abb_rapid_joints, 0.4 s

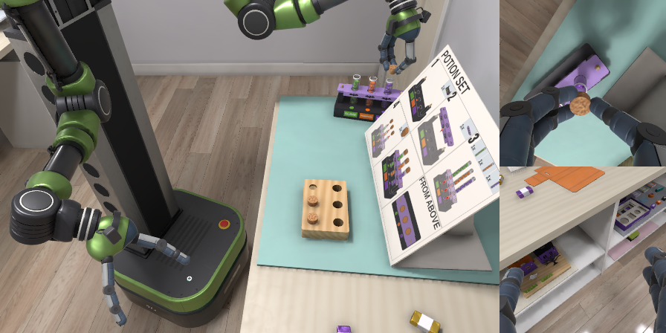R joints 59 -19 116 62 -94 33, 401 -419 90, 76 -20 -62, -26 -97 0, 126, tips 0 -75 146, 12 74 147, -12 74 147. L joints 17 30 84 32 -89 131, 663 337 169, 0 0 -100, 78 -62 0, 12, tips 0 15 144, 12 -14 146, -12 -15 146. Torso joints 648. Base. Camera 753 -617 705, -37 61 -70, 89 44 -8
T_ROB_R: MoveAbsJ [59.2,-19.1,116.3,62.1,-94.4,32.6], vmax, fine, tool0;
T_ROB_R: g_MoveTo 126.1;
T_ROB_R: Set_thumb [0.0,-74.9,145.6];
T_ROB_R: Set_index [11.5,73.7,146.7];
T_ROB_R: Set_middle [-11.5,73.7,146.7];
T_ROB_L: MoveAbsJ [16.9,30.4,84.2,32.0,-89.2,131.5], vmax, fine, tool0;
T_ROB_L: g_MoveTo 12.2;
T_ROB_L: Set_thumb [0.0,14.9,144.2];
T_ROB_L: Set_index [11.5,-13.9,146.0];
T_ROB_L: Set_middle [-11.5,-14.9,146.1];
Set_torso [647.6];
Set_base [0.0,0.0,0.0];

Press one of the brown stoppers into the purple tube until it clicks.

T_ROB_R: Set_index [11.5,73.6,146.8];
T_ROB_R: Set_middle [-11.5,73.6,146.8];
T_ROB_L: MoveAbsJ [16.9,29.6,83.8,32.0,-87.9,130.7], vmax, fine, tool0;
T_ROB_L: g_MoveTo 0.0;
T_ROB_L: Set_thumb [0.0,-1.5,136.6];
T_ROB_L: Set_index [11.5,-0.3,140.0];
T_ROB_L: Set_middle [-11.5,0.0,139.9];
